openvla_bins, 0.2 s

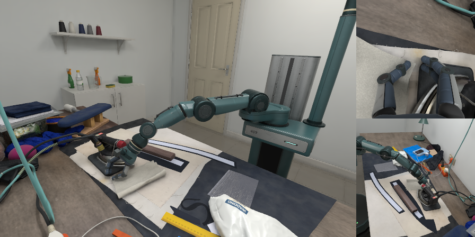R -261 221 705, -64 77 -3, -73 -59 34, 19, tips 0 -16 121, 10 17 123, -10 17 123. Camera 485, 3 -93 -36

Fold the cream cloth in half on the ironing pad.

128 128 128 128 128 128 52 128 126 129 128 128 128 128 128 128
